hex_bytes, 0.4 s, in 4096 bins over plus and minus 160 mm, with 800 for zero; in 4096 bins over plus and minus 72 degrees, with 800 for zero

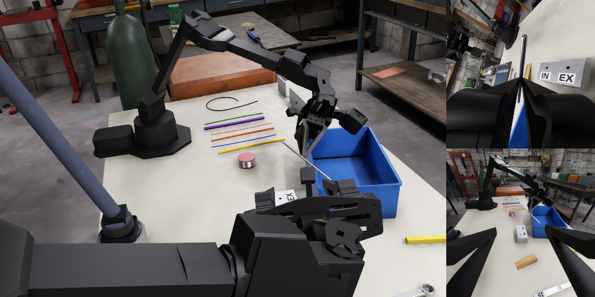R 67 331 440, 1 28 96, 100 -7 1, 66. L 123 437 710, -32 42 -85, -26 82 50, 4. Camera 584, -6 50 87, 99 11 0

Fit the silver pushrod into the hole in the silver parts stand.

8008008008008008000008CD7928BD8A6791664FFF
